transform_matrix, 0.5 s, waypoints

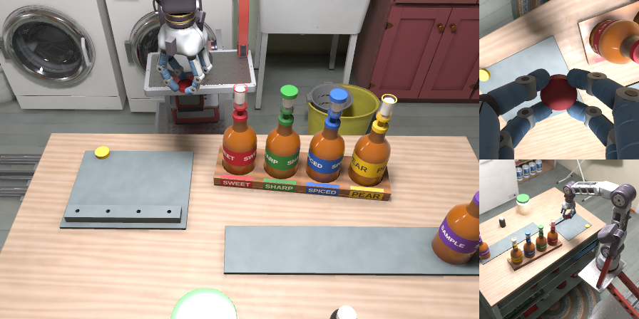R 687 22 264, 0 -1 -100, 47 88 -1, 15, tips 19 -16 145, 18 15 145, -18 15 145, -18 -16 145. Base. Camera 1485 74 862, -68 6 -73, 8 100 1
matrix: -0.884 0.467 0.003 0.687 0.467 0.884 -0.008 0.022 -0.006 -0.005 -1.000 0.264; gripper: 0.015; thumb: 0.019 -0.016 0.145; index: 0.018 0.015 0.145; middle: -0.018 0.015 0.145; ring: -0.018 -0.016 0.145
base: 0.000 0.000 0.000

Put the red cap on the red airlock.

matrix: -0.885 0.467 0.001 0.716 0.467 0.885 -0.003 0.117 -0.002 -0.002 -1.000 0.315; gripper: 0.001; thumb: 0.019 -0.005 0.141; index: 0.018 0.000 0.139; middle: -0.018 0.000 0.139; ring: -0.018 0.001 0.138
